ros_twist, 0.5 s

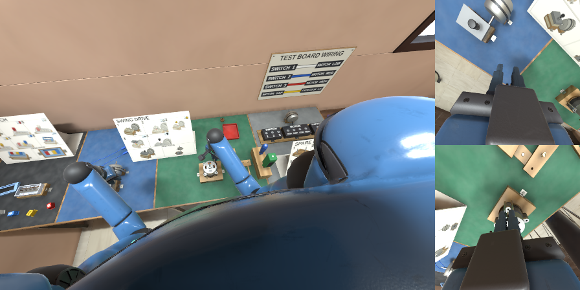R 407 -146 982, 0 0 -100, -86 -50 0, 8. L 461 354 1048, 20 5 -98, 21 -98 0, 22. Base. Camera 91 -25 1740, 45 -19 -87, -39 -92 0

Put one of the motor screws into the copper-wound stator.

right_twist: {linear: {x: 0.000, y: -0.002, z: -0.017}, angular: {x: 0.00, y: 0.00, z: 0.00}}
right_gripper: {position: 0.000}
left_twist: {linear: {x: 0.000, y: 0.000, z: 0.000}, angular: {x: 0.00, y: 0.00, z: 0.00}}
left_gripper: {position: 0.022}
cmd_vel: {linear: {x: 0.000, y: 0.000}, angular: {z: 0.000}}
